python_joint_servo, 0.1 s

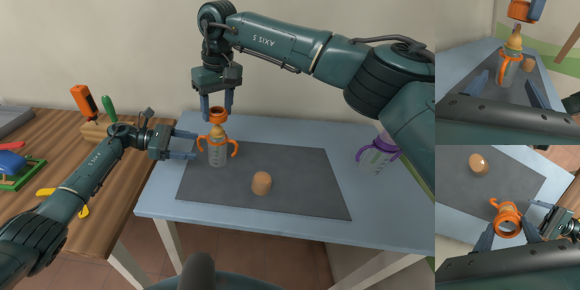R joints 97 10 -86 61 -86 98 -153, 555 -39 188, 0 1 -100, -42 91 1, 55. L joints 46 16 -32 55 -69 79 -85, 560 32 72, -6 -98 -20, -100 6 0, 79. Torso joints 391. Base. Camera 113 -6 472, 74 -6 -67, -8 -100 0
right.servo_j([1.697, 0.172, -1.500, 1.068, -1.501, 1.705, -2.675])
right.gripper.move(0.055)
left.servo_j([0.810, 0.277, -0.557, 0.965, -1.209, 1.381, -1.484])
left.gripper.move(0.079)
torso.move(0.391)
base.move(0.000, 0.000, 0.000)

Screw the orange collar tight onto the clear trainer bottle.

right.servo_j([1.670, 0.182, -1.511, 1.083, -1.516, 1.679, -2.671])
right.gripper.move(0.048)
left.servo_j([0.806, 0.240, -0.576, 0.962, -1.226, 1.345, -1.482])
